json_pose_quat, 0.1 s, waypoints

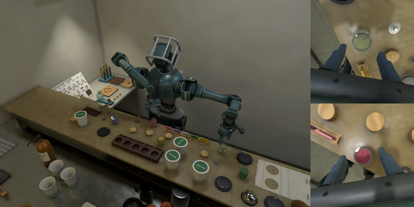R 300 35 106, 27 21 -94, 63 -77 1, 64. L 330 553 114, 0 -1 -100, 87 -50 0, 64. Base. Camera 1339 609 1063, -72 -38 -58, -46 89 -2
{"right": {"position": [0.300, 0.035, 0.106], "rotation": [0.056, -0.927, -0.333, -0.166], "gripper": 0.064}, "left": {"position": [0.330, 0.553, 0.114], "rotation": [0.004, 0.866, 0.499, -0.005], "gripper": 0.064}, "base": [0.000, 0.000, 0.000]}

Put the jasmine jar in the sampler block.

{"right": {"position": [0.301, 0.035, 0.106], "rotation": [0.054, -0.928, -0.329, -0.163]}, "left": {"position": [0.329, 0.554, 0.104], "rotation": [0.001, 0.868, 0.496, -0.005]}}
